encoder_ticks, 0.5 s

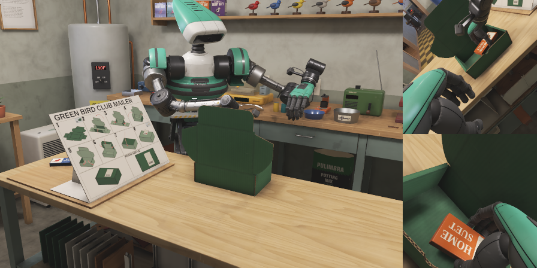R joints 69 -2 -57 58 13 -87 70, 647 11 65, 0 0 -100, 91 -41 0, 51, tips 15 12 125, 21 78 126, 4 78 125, -13 78 122, -28 90 109. L joints 45 52 -11 95 84 -89 -33, 524 313 199, 4 -5 -100, -61 79 -7, 36, tips 15 -21 124, 21 -72 125, 4 -73 126, -12 -73 121, -28 -75 110. Torso joints 250. Base. Camera 1829 -293 522, -95 17 -28, 17 99 0
2830,2029,1394,2708,2201,1060,2849,51,15,12,125,21,78,126,4,78,125,-13,78,122,-28,90,109,2564,2644,1928,3125,3005,1031,1670,36,15,-21,124,21,-72,125,4,-73,126,-12,-73,121,-28,-75,110,250,0,0,2048

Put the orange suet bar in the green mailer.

2836,2032,1311,2652,2247,1134,2900,36,15,21,124,21,73,125,4,75,125,-12,76,122,-28,90,109,2563,2644,1929,3126,3006,1031,1671,36,14,-22,124,21,-72,125,4,-73,126,-12,-72,121,-28,-75,110,250,0,0,2048
